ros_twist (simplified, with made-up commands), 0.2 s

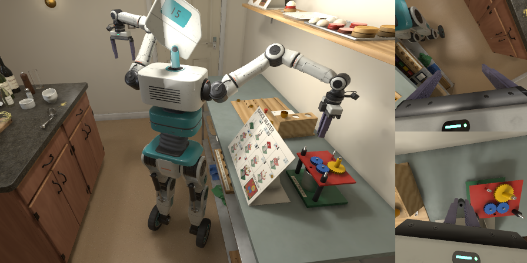R 77 -743 215, 0 1 -100, -98 -19 -1, 19. L 329 501 384, 0 0 -100, 0 100 0, 128. Base. Camera -961 -508 835, 77 29 -56, 35 -94 -1

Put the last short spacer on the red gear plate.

right_twist: {linear: {x: -0.198, y: -0.112, z: 0.010}, angular: {x: 0.00, y: 0.00, z: 0.00}}
right_gripper: {position: 0.000}
left_twist: {linear: {x: 0.000, y: 0.000, z: 0.000}, angular: {x: 0.00, y: 0.00, z: 0.00}}
left_gripper: {position: 0.128}
cmd_vel: {linear: {x: 0.000, y: 0.000}, angular: {z: 0.00}}
